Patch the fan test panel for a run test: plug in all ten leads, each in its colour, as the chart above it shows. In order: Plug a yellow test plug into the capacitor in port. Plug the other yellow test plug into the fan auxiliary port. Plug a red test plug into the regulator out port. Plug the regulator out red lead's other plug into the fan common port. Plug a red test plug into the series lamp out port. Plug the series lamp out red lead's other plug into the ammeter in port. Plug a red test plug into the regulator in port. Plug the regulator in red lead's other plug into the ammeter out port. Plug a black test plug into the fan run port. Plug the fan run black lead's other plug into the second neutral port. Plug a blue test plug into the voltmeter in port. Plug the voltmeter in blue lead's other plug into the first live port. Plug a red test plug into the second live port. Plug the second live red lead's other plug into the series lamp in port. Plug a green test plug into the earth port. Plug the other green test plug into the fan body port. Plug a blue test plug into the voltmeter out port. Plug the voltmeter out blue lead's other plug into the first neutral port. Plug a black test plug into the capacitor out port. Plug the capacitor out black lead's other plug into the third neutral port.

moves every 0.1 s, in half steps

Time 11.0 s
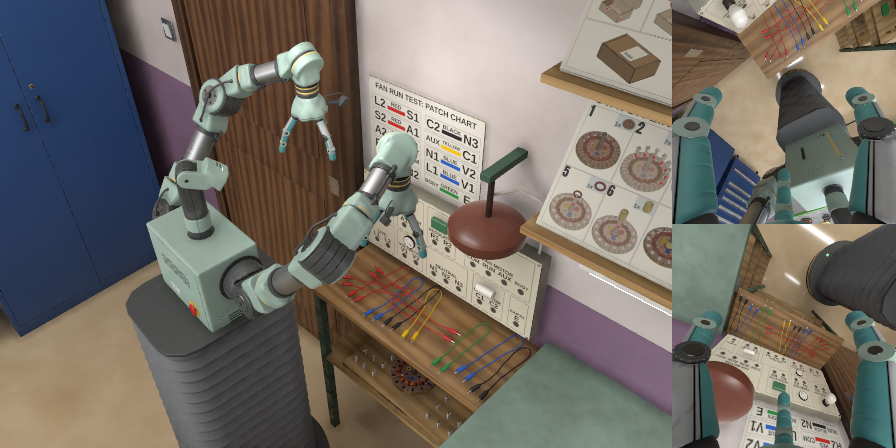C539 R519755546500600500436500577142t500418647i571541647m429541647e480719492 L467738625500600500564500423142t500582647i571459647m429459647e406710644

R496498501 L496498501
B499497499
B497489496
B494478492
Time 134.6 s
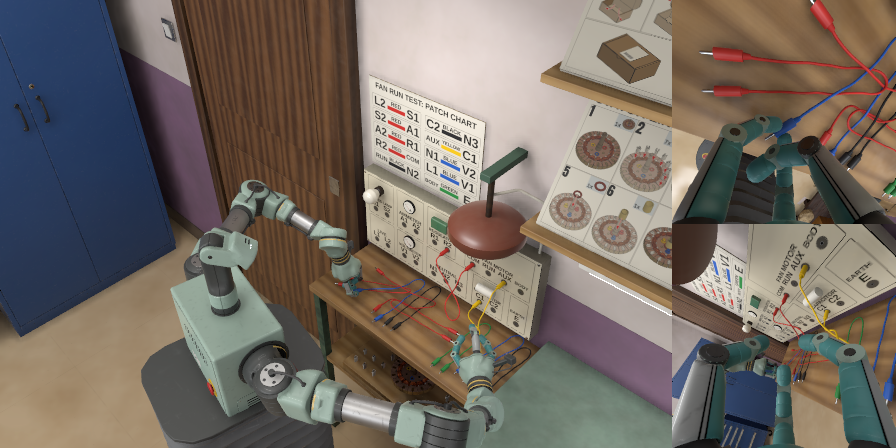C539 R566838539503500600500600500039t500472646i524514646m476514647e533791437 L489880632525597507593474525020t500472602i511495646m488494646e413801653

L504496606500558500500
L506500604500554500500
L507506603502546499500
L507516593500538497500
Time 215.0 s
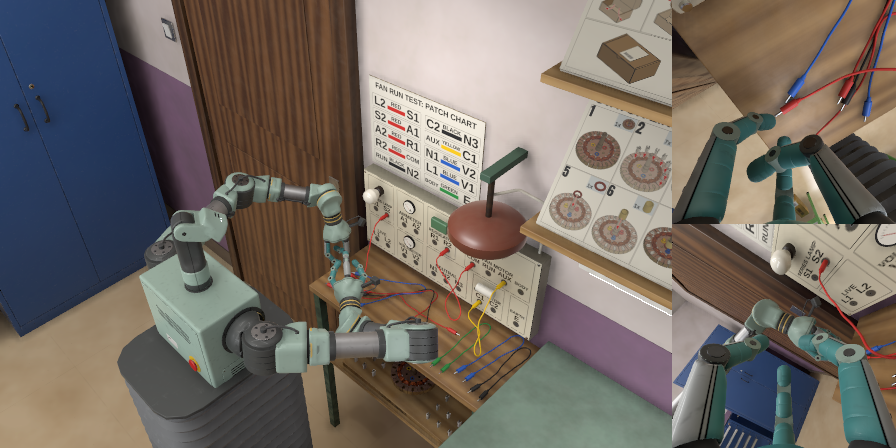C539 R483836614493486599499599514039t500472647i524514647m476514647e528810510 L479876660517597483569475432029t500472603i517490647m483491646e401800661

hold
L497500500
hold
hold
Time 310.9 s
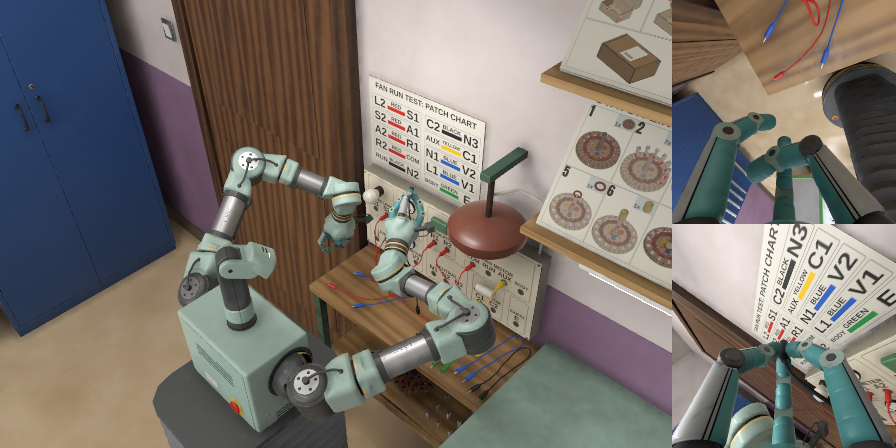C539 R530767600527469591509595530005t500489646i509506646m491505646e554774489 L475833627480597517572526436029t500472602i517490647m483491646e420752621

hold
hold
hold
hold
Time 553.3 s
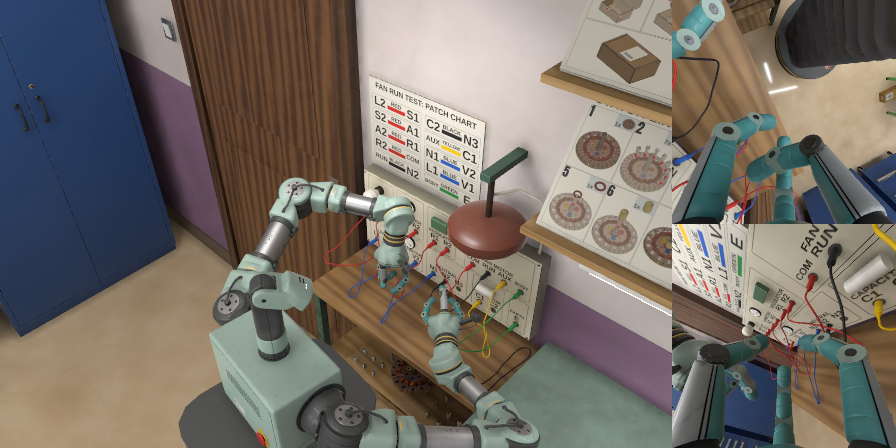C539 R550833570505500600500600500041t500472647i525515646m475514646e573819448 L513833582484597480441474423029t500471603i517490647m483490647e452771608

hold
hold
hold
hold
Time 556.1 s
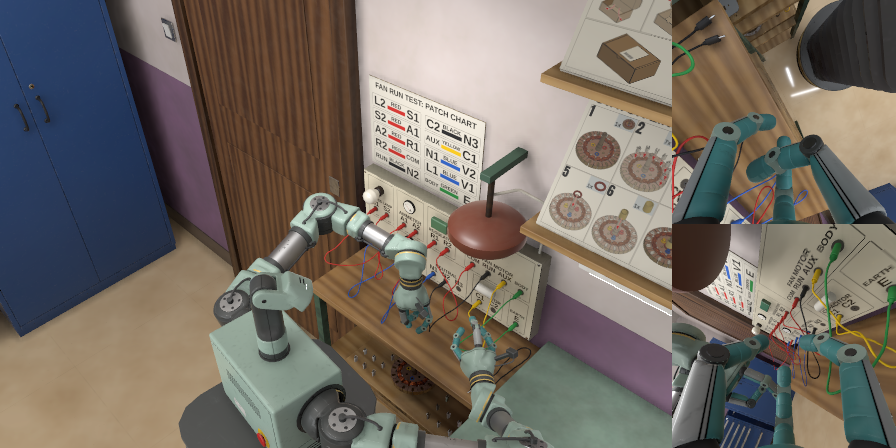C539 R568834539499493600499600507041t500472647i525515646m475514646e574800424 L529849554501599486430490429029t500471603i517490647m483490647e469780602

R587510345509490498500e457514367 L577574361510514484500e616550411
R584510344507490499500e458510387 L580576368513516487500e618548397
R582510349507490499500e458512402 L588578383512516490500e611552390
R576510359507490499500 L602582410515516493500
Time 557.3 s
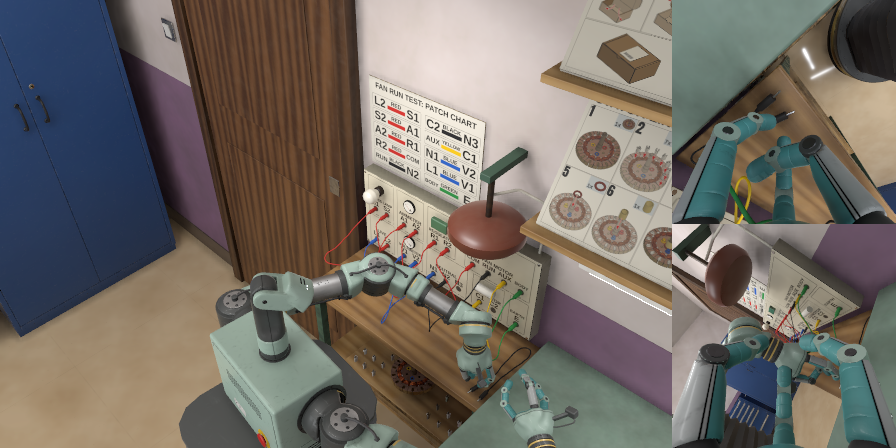C539 R590837501491486599499599514041t500472647i525515646m475514646e563802396 L568877533504600503417505444029t500471603i517490647m483490647e504799561

hold
hold
hold
hold
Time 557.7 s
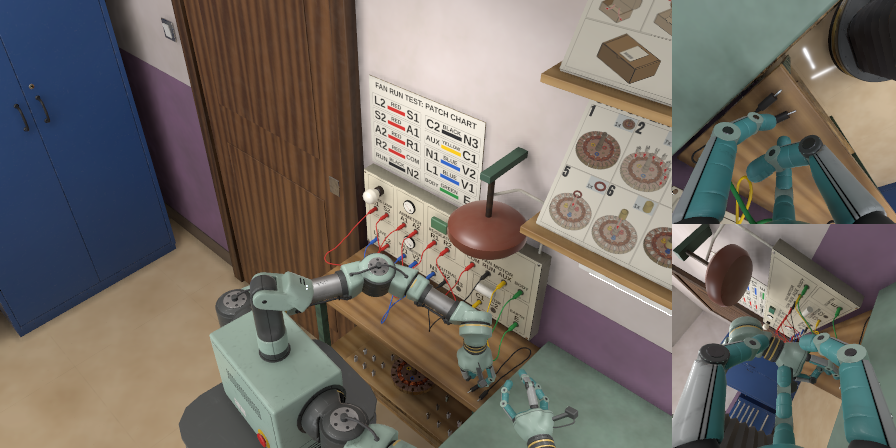C539 R590837501491486599499599514041t500472647i525515646m475514646e563802395 L569878533505600503417506444029t500471603i517490647m483490647e504799560

hold
R497496503
R495496504 L497496503
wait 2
L496498501
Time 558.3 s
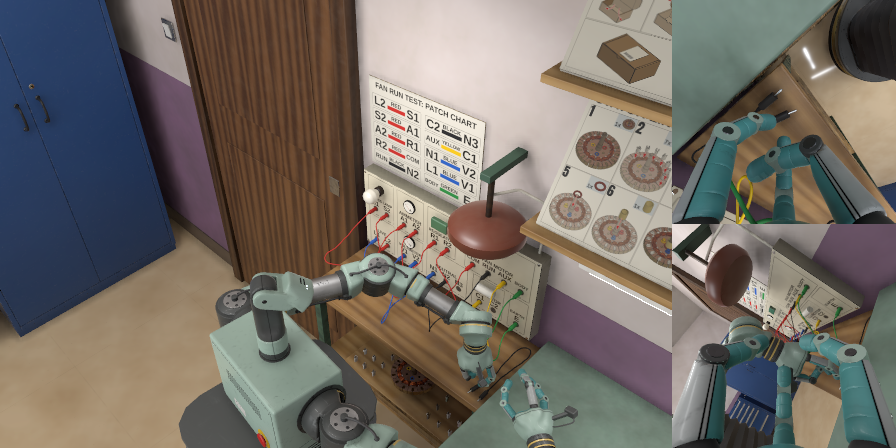C539 R590837501491486599499599514041t500472647i525515646m475514646e563802396 L569877533505600503417506444029t500472603i517490647m483490647e504799560

hold
hold
L492510499
L487524500
L484542500498500501500
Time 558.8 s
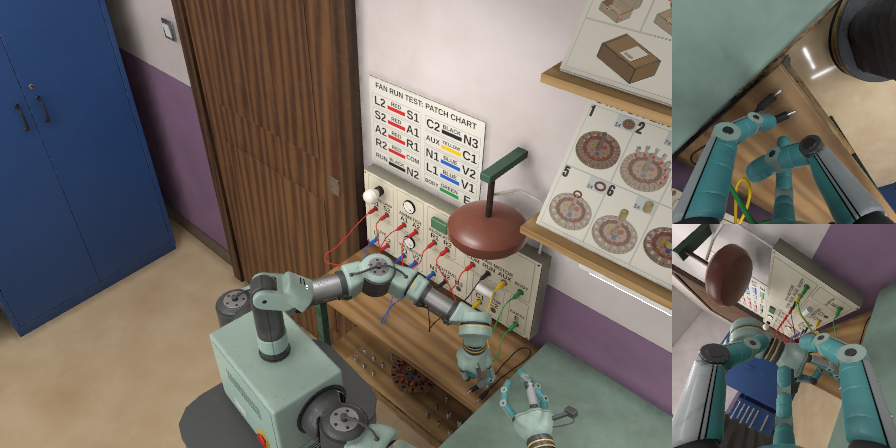C539 R590837501491486599499599514041t500472647i525515646m475514646e563802396 L568879533505600503417506444029t500471603i517490647m483490647e504800561

L484552500
L486548499
L489536499
L492520499
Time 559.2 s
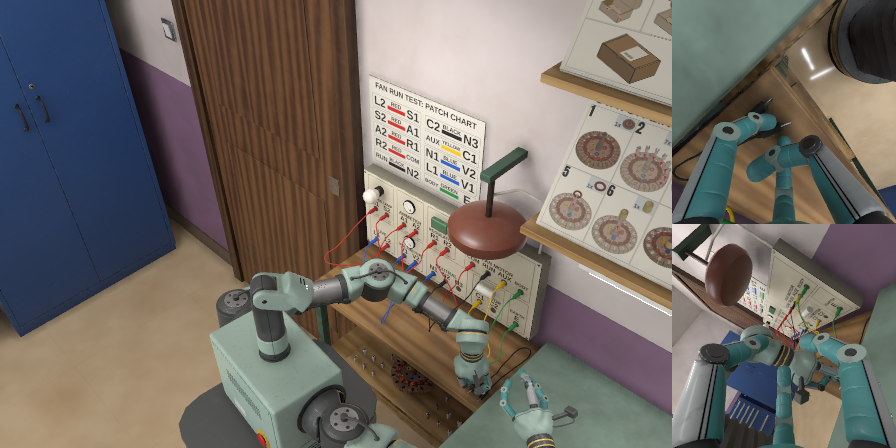C539 R590837501491486599499599514041t500472647i525515646m475514646e563802396 L567886533504600503417505444029t500472603i517490647m483490647e503805561

hold
hold
hold
hold
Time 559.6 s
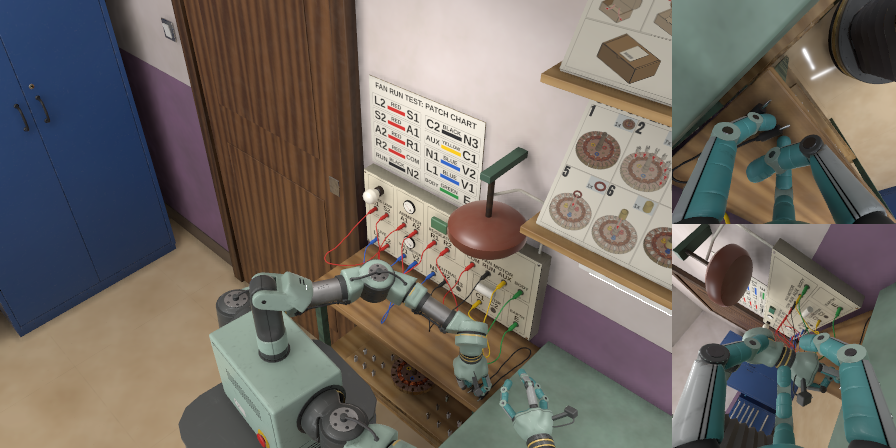C539 R590836501491486599499599514041t500472647i525515646m475514646e563802396 L566887533504600503417505444029t500471603i517490646m484490646e503805561

hold
Li492505501m508505501
Li485508494m515509494
L494504499i487507493m513507493
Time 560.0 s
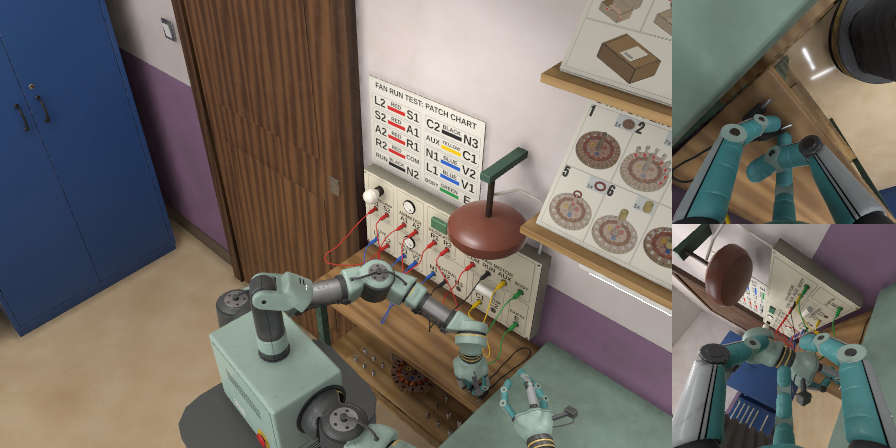C539 R590837501491486599499599514041t500472647i525515646m475514646e563802396 L566887533504600503417505444020t500471603i512495646m489495646e503805561

Li494503496m506503496
Li494499498m505499498
Li495499499
Lt500500499
hold
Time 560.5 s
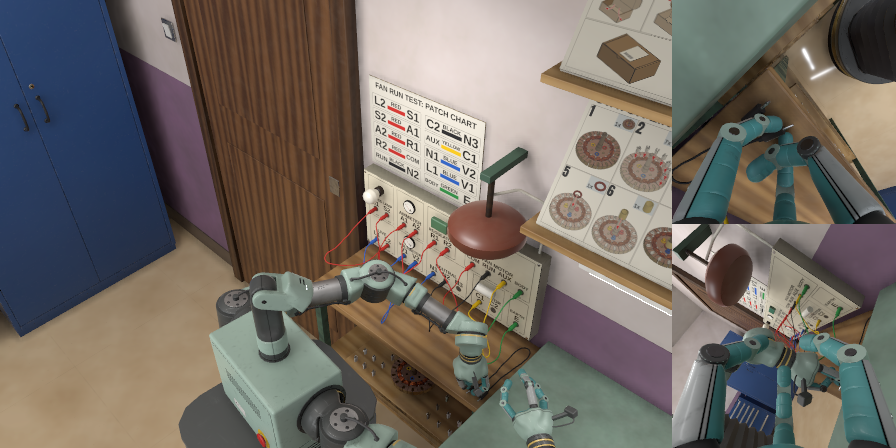C539 R590837501491486599499599514041t500472647i525515646m475514646e563802396 L566887533504600503417505444020t500472602i512496645m488496645e503805561

hold
L497492500
L496482501
L495466504505496496500
L492454509511490491500t500500501i494501498
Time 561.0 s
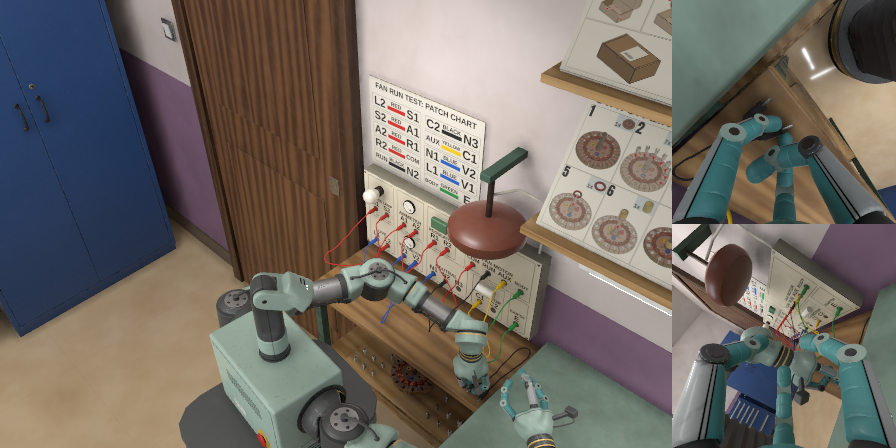C539 R590837501491486599499599514041t500472647i525515646m475514646e563802396 L566885534505600504418506443020t500472602i512495646m488495645e503804561

L487456519522480482500i492503497
L480466529531468472500i491504497
L470480546534456466500e492468525
L460490559532442466500t500500498e489476527
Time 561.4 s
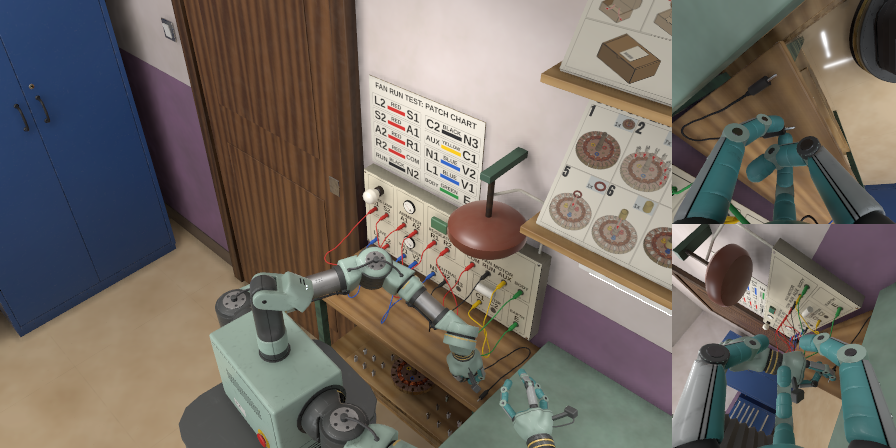C539 R590837501491486599499599514041t500472647i525515646m475514646e563802396 L564880539515597520430525433019t500472603i511498646m487495646e502797565

L449490573520428473500i493500497m507501497e479486543
L440486581506416482500
L434476581493410488500
L435468575484406493500
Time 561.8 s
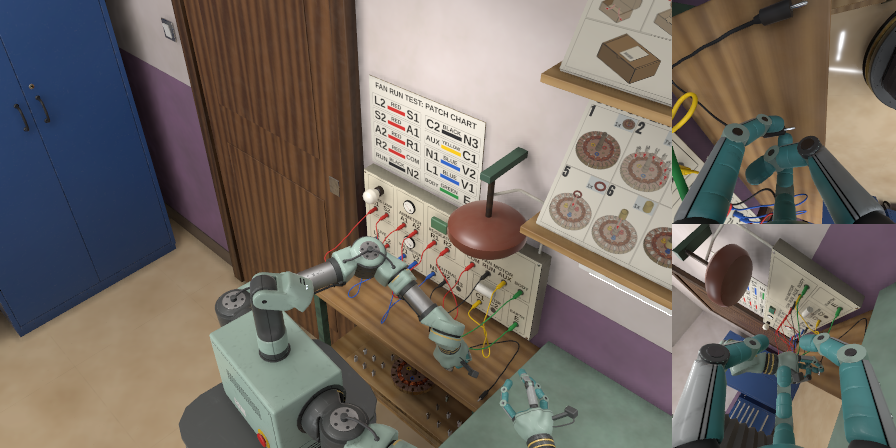C539 R590837501491486599499599514041t500472647i525515646m475514646e563802396 L556879550514594530465533412019t500472601i510497646m487495646e498795572

L439460564476406494500
L444454554474406493500
R497496500 L446452548471406490500
L446452545470408489500
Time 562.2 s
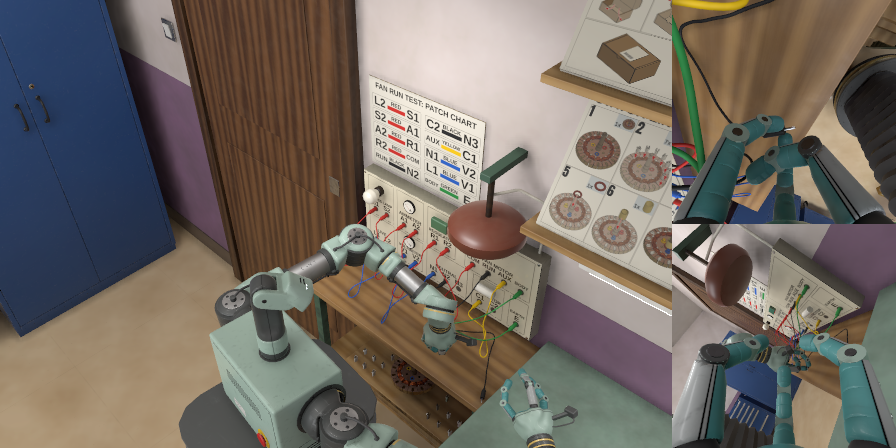C539 R590837501491486599499599514041t500472647i525515646m475514646e563802396 L547872558505597522512521403019t500472601i510497646m487495646e491793583

R492496506 L446452545470408486500
R486496514 L450454546470410483500e424520581
R467496535e507498512 L456456547472408482500e424522574
R449496555 L461458548475406482500
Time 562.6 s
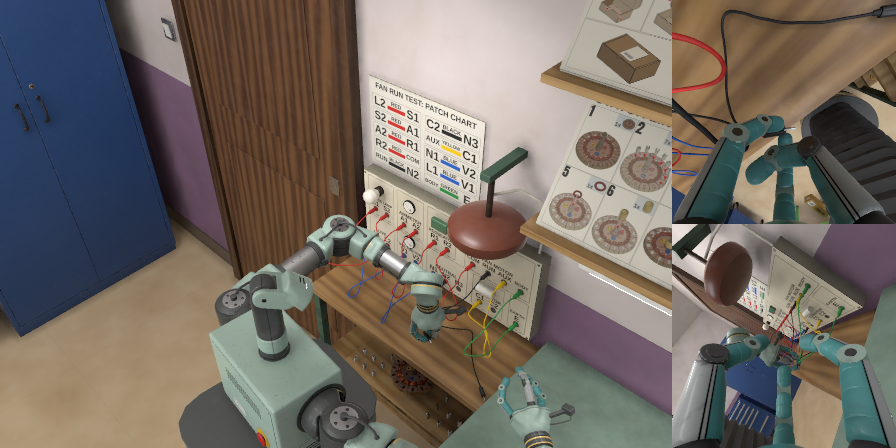C539 R588836504491486599499599514041t500472647i525515646m475514646e564802396 L541866565506599509556504417019t500472601i510497646m487495646e480794596

R430496579 L466462547476404484500
R419496593 L469462547477404485500
R411494602 L470460548477404485500
R405496608 L470462548477404485500
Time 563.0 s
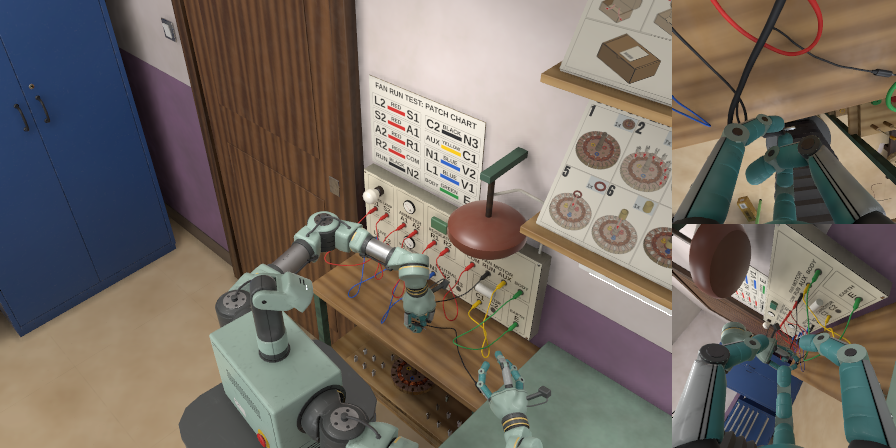C539 R577836517491486599499599514041t500472647i525515646m475514646e566804401 L536860571512599502588490454019t500472601i510497646m487495646e469797604

R403496609 L469462547479404487500
R403496609e528532581 L470464546479402487500
R403496609 L470462546479402487500
R403496609 L471464547477402485500
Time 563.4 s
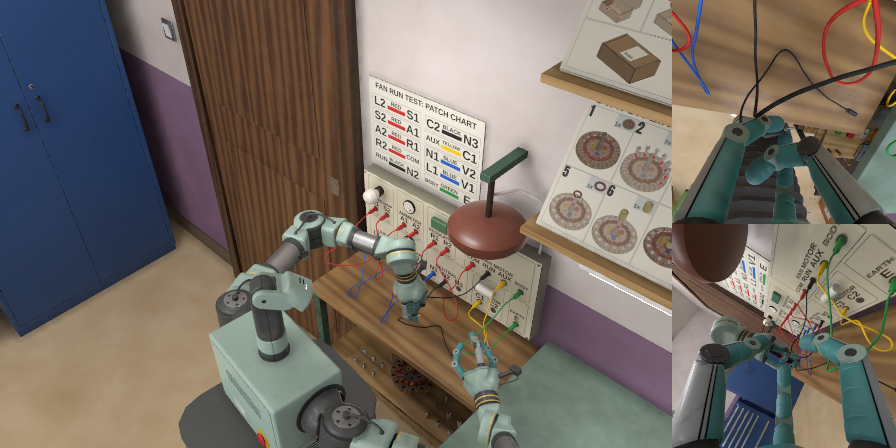C539 R563836533491486599499599514041t500472647i525515646m475514646e570809412 L532855578519598499598481503019t500472601i510497646m487495646e459799609

R402496607 L471464547477404485500
R402496607e518540612 L471464547477404485500
R402496607e514534621 L470462546479402487500
R405494608e509530630 L470462546479402487500
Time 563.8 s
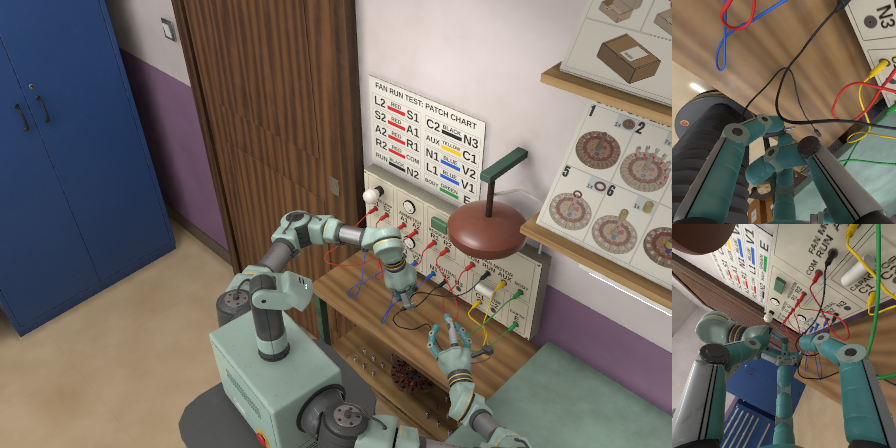C539 R549836549491486599499599514041t500472647i525515646m475514646e573815427 L529850585527596499583478552019t500472601i510497646m487495646e450802613

R405496608e503528635 L472462544479402487500
R405496608e496526639 L472464544477402485500
R405496608e488524642 L472462544477402485500e459522510
R408498608e480522642 L470464543479404487500
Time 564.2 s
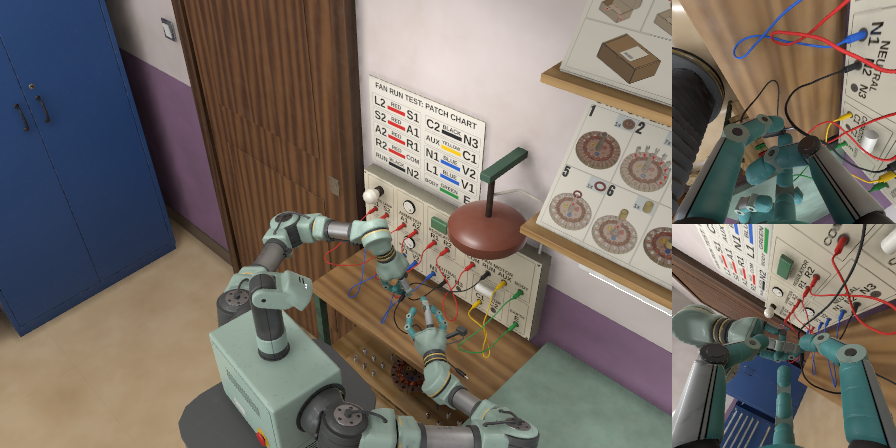C539 R535835566491486599499599514041t500472647i525515646m475514646e573819447 L525845592533594503545481587019t500472601i510497646m487495646e442804616

R415502604e473522634 L472464541479406487500
R427510600e467524623 L474466537480414488500
R446520592 L480472529484428490500
R464528582 L485478520488448492500
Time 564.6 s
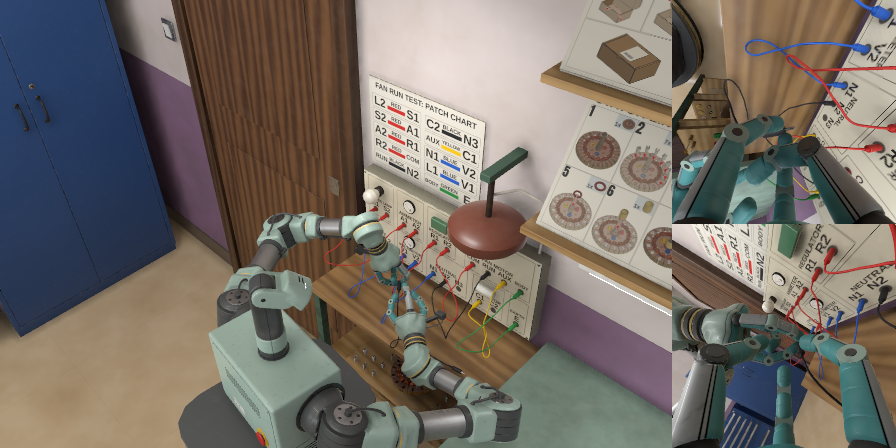C539 R524837581491486599499599514041t500472647i525515646m475514646e568822466 L521840598536593509503489599019t500472601i510497646m487495646e438806617

R481528565 L492486512493468495500
R490522547
R496512527
R496506511
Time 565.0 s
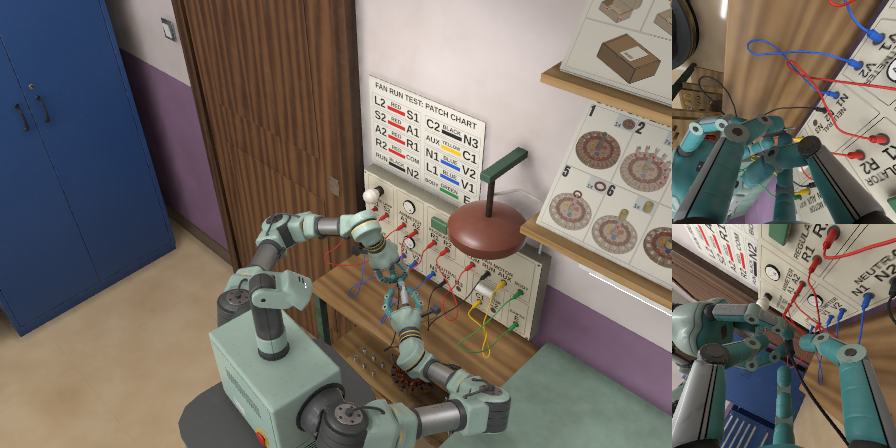C539 R523841588491486599499599514041t500472647i525515646m475514646e564826474 L521839599537592511493491599019t500472601i510497646m487495646e437806617

hold
hold
hold
hold
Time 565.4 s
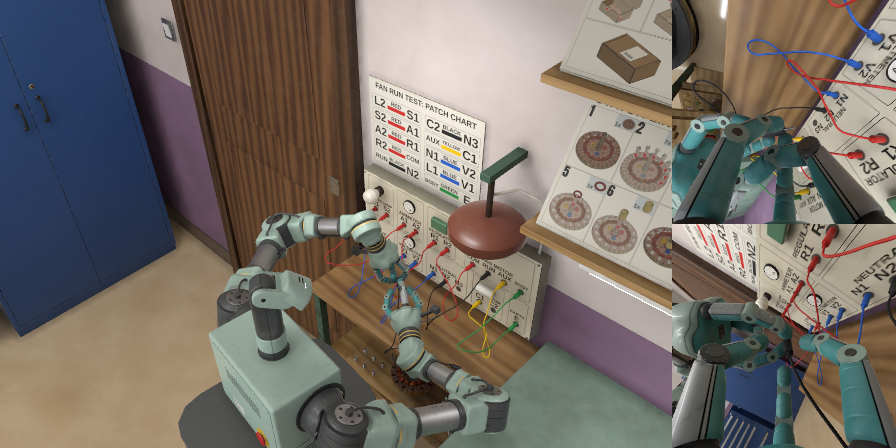C539 R522841589491486599499599514041t500472647i525515646m475514646e564826475 L520839599537592511493491599019t500472601i510497646m487495646e437806617

hold
hold
L501496494
R501496494 L502496493
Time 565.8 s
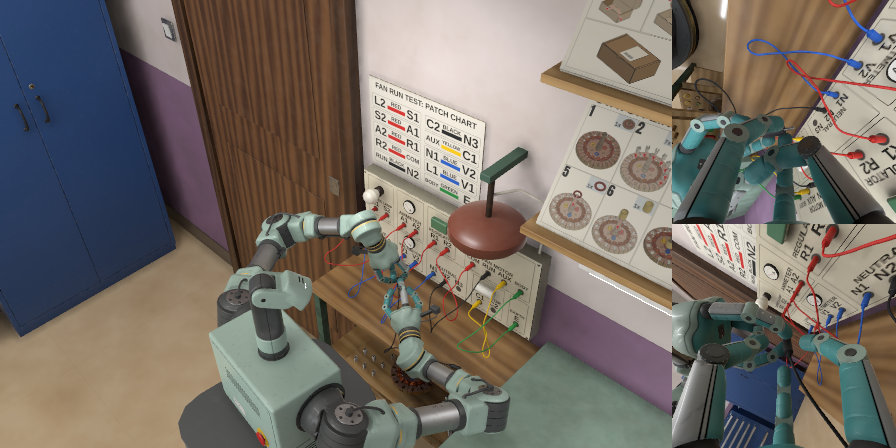C539 R522841589491486599499599514041t500472647i525515646m475514646e564826475 L521839599537592511493491599019t500472601i510497646m487495646e437806617

hold
hold
hold
hold
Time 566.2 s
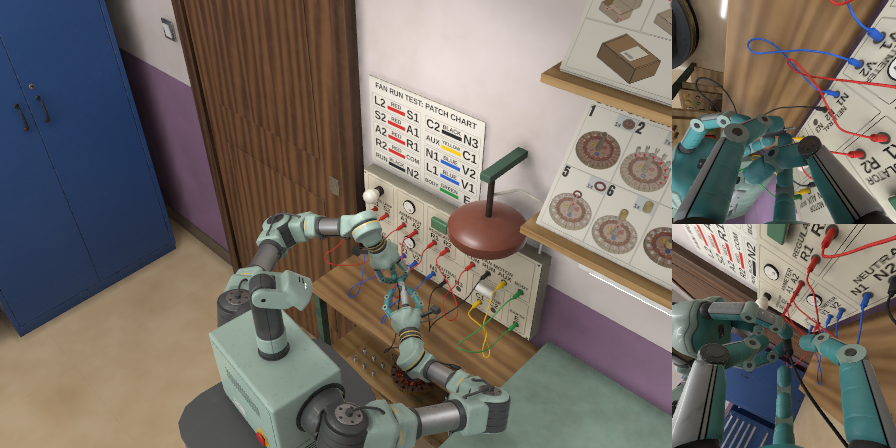C539 R523841588491486599499599514041t500472647i525515646m475514646e564826474 L521839599537592511493491599019t500472601i510497646m487495646e437806617

hold
hold
hold
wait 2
R499498498504502499500t500504499i498498500m503498500
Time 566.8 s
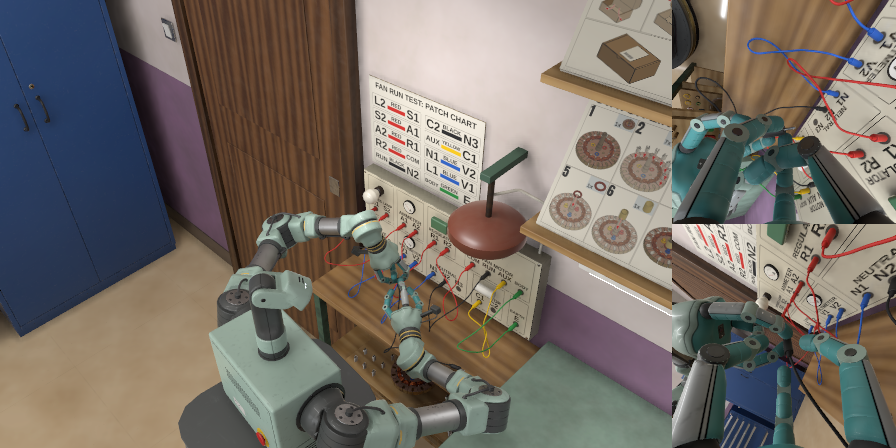C539 R523841588491486599499599514041t500472647i525514646m475514646e564826474 L521839599537592511493491599019t500472601i510497646m487495646e437806617

R498500501507506496500t500506499i496498500m504497500
R496504508514514491500i496498500
R494506515518520487500t500504500i496498500m504498500
R491508518523524486500t500504500i496498500m504498500
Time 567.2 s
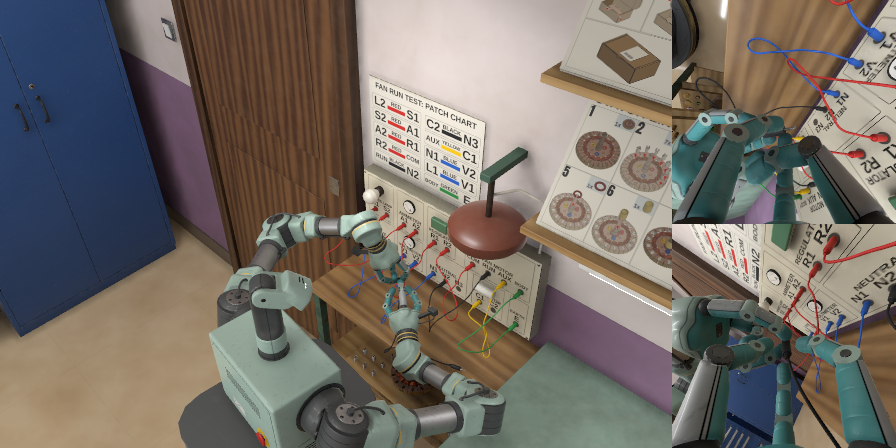C539 R522842590497480598504598520029t500478646i520512646m480511647e562830476 L521839599537592511493491599019t500472601i510497646m487495646e437806617

R494508518523524486500i496498500m504498500
R495504512518518490500t500504500i496497500m504498500
R497502505512512493500t500504500i496497500m504497500
Rt500504500i496497500m504497500
